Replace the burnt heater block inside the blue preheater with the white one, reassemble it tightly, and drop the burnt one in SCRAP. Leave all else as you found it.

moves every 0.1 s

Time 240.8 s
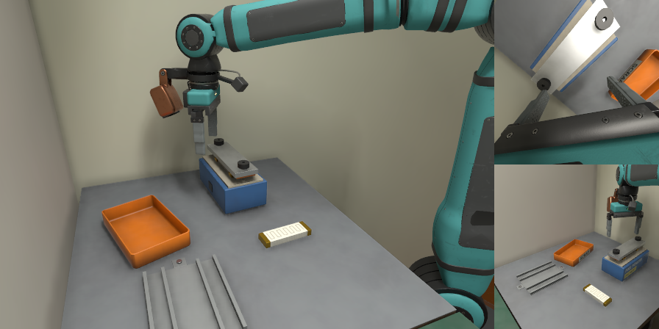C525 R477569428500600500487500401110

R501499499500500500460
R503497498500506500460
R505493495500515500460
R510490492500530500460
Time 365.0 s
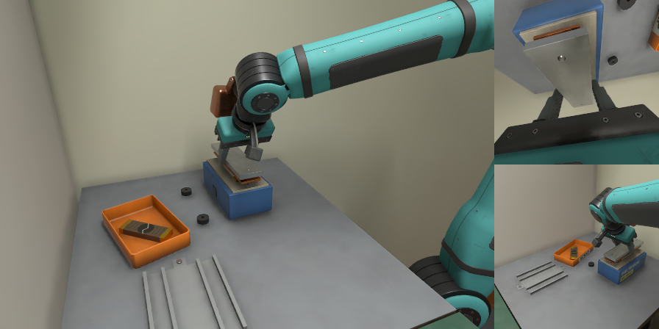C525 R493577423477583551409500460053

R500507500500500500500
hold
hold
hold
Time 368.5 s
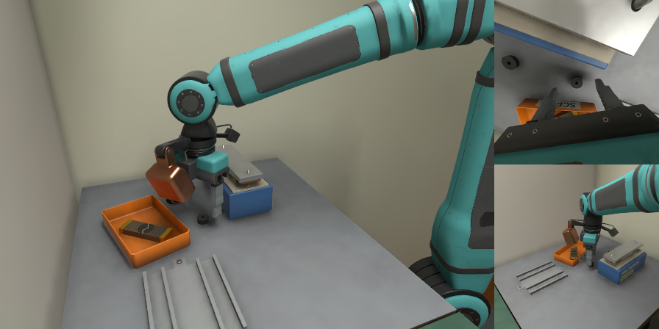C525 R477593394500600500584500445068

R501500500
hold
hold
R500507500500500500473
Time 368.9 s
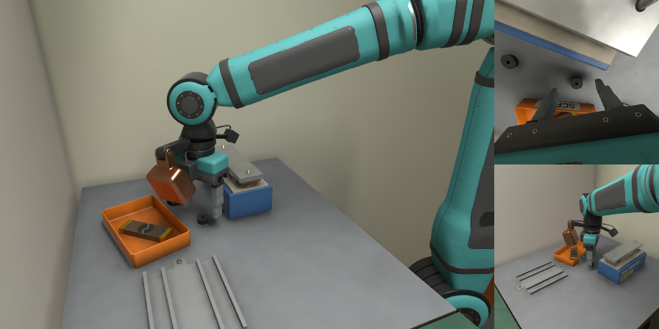C525 R477593394500600500584500446066

R500515500
R500520500
R501519500
R501512500
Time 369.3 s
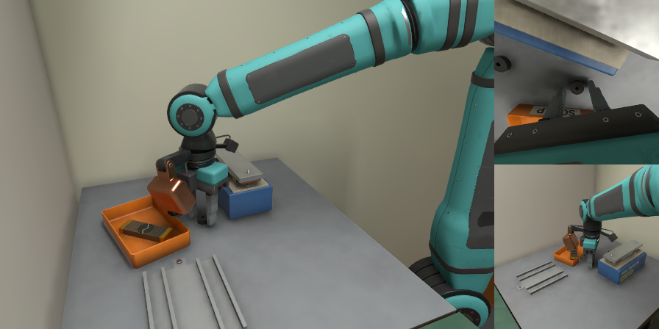C525 R477599394500600500584500446041

hold
hold
hold
hold
R501499500500500500478
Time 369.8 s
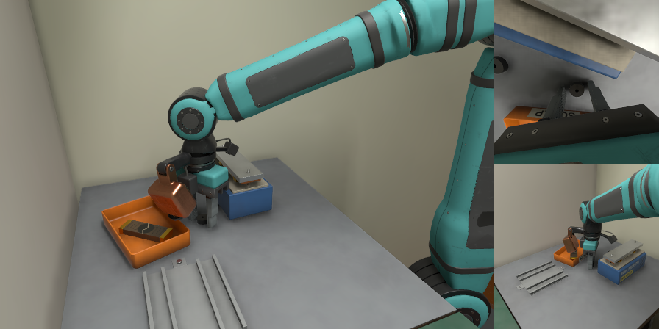C525 R477600394500600500584500446041

hold
hold
hold
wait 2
R501489500500496501500
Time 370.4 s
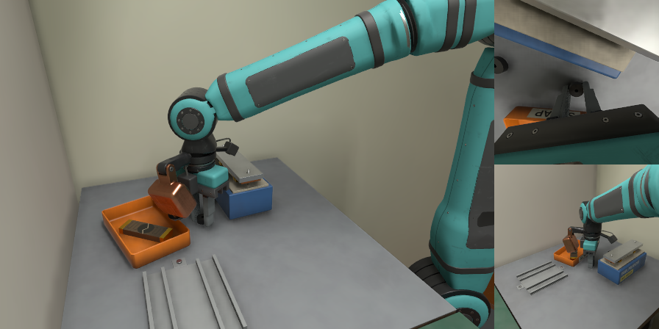C525 R477600394500600500584500446024

R501478500500490501500
R503462501500477500500
R505451502500463500500
R508446503500450500500
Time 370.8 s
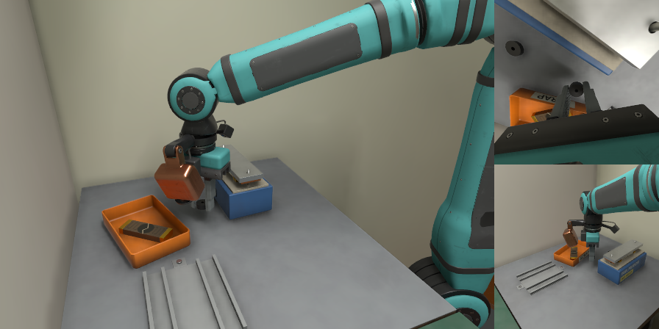C525 R478589394500600500595500470024

R512446504500443500500
R516450506500439500500
R521454508501437499500
R528460511501437500500
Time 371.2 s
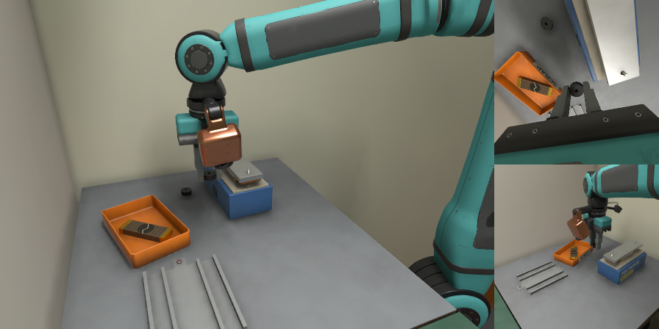C525 R483574396500600500594500534024

R535468514501437500500
R543480517500440500500
R546492518501444499500
R541504516501456500500
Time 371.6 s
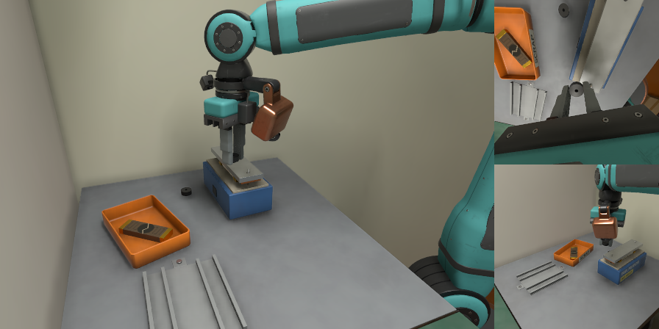C525 R495568401499600500554500584024

R531511512501468500500
R519511507500481500500
hold
hold
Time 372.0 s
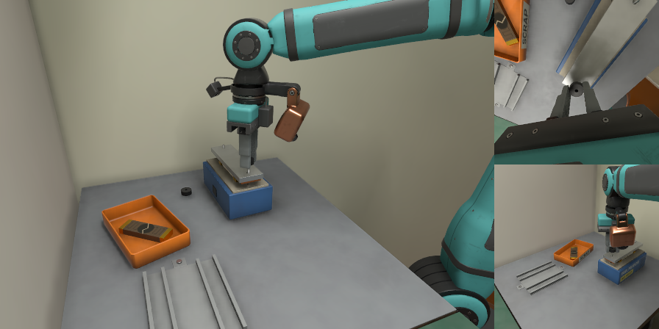C525 R501571404499600500535500594024

hold
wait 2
R501503500
R501506501
R501509501
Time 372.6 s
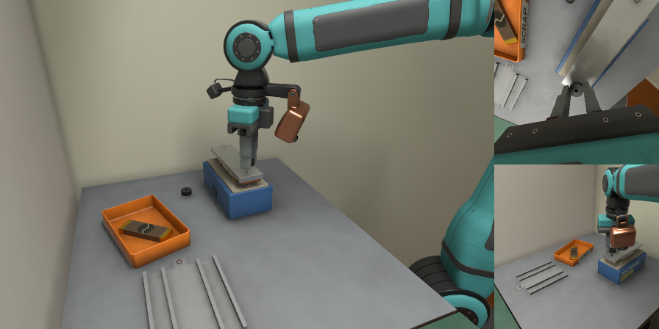C525 R501572404499600500534500594024

R501510500
hold
hold
R501502500
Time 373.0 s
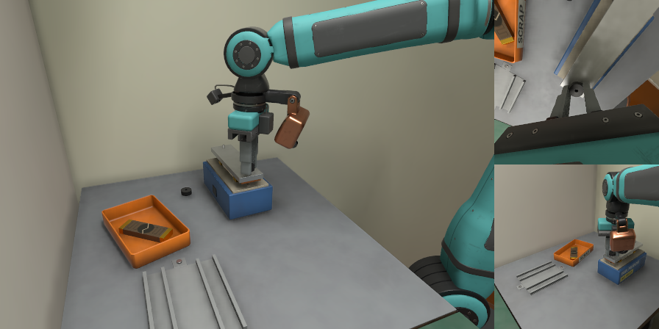C525 R501575404500600500534500594024

hold
hold
R501499500500522500500
R501499500500544500500
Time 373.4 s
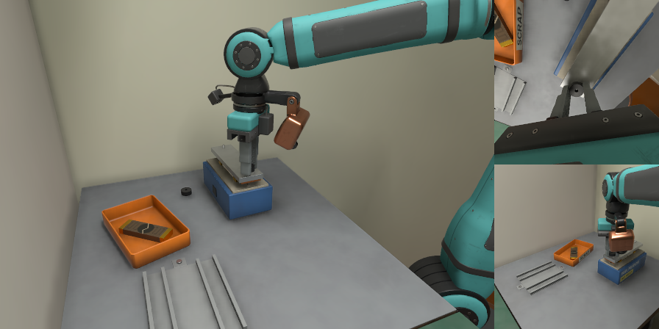C525 R501575404500600500543500590024

R501499500500562500500
R501499500500569500500
R500499500500571500500
R500499500500572500500
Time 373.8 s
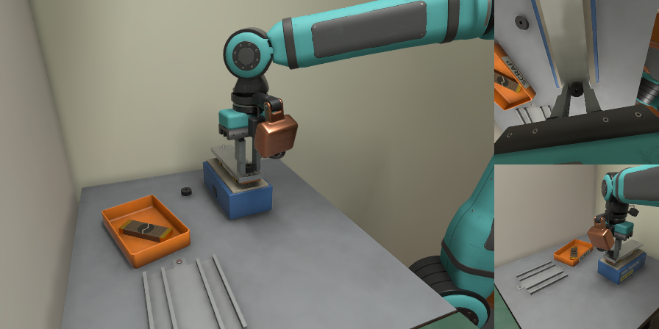C525 R501575404500600500588500547024

R500499500499572500500
R500499501499572500500
R500499501500572500500
R501499501500572500500
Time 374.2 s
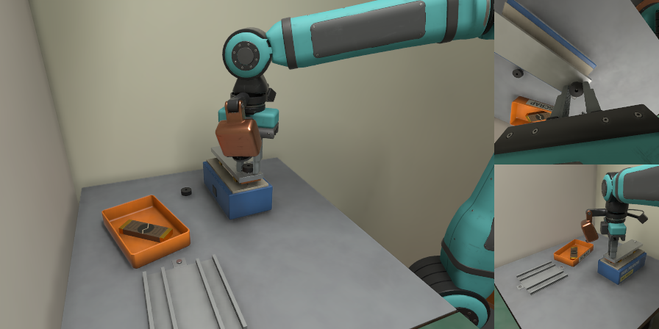C525 R501575404500600500596500471024

R501499501500572500500
R501499501500572500500
R501499501500572500500
R501499501500572500500
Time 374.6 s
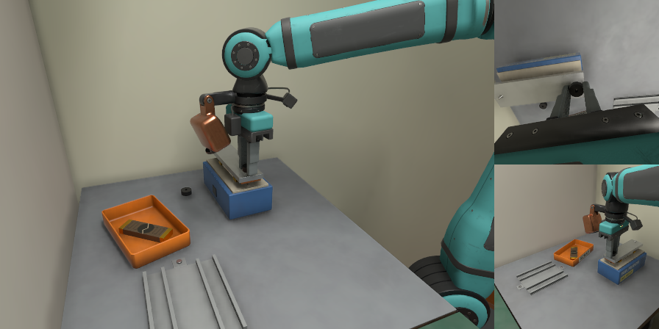C525 R501575404500600500539500408024

R501499501500572500500
R501499501500572500500
R501499501500572500500
R501499501500572500500
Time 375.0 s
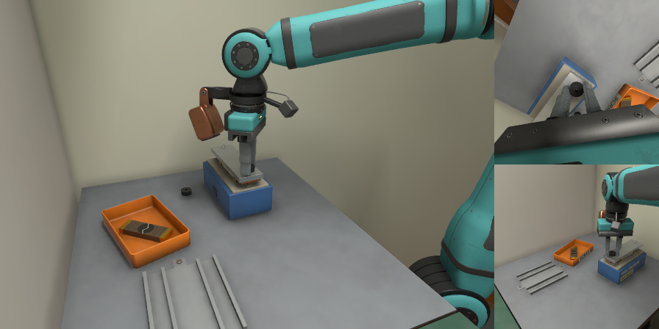C525 R501575404500600500463500407024

R501499501500572500500
R501499501500572500500
R501499501500572500500
R501499501500572500500
